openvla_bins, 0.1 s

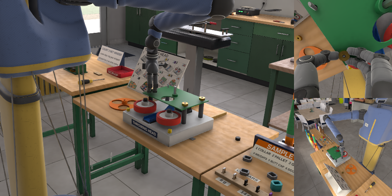R 21 -40 1838, -3 93 36, 11 36 -92, 15, tips 0 -20 157, 15 19 159, -15 16 158. Base. Camera 1548, 3 -93 -36

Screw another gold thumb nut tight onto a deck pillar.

128 127 128 128 163 141 0 128 128 128 128 128 128 128 128 128 128 128 128
